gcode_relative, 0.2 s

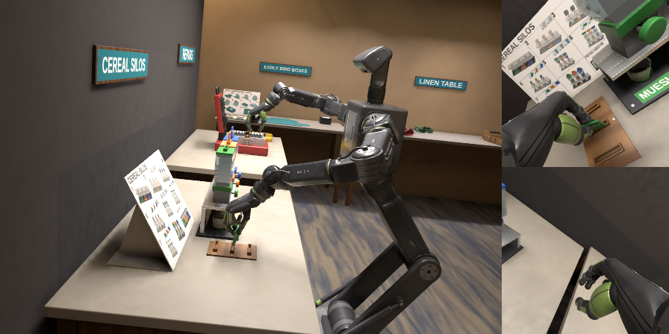R 467 -398 295, -1 0 -100, 100 -6 -1, 22, tips 15 28 124, 24 65 125, 6 66 125, -10 40 66, -22 39 60. L 497 376 72, 1 0 -100, -100 1 -1, 0, tips 14 -38 125, 24 -50 126, 6 -54 125, -9 -40 64, -22 -39 57. Base. Camera 473 1771 605, 0 -97 -22, -99 -2 10

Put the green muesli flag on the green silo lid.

T1 G91 G1 X0.0 Y0.0 Z0.0 A0.0 B0.0 C0.0 S22.2
T2 G91 G1 X-11.3 Y-12.9 Z44.1
T2 M100 (thumb) 0.0 -1.0 -0.7
T2 M100 (ring) 0.0 0.0 -1.9
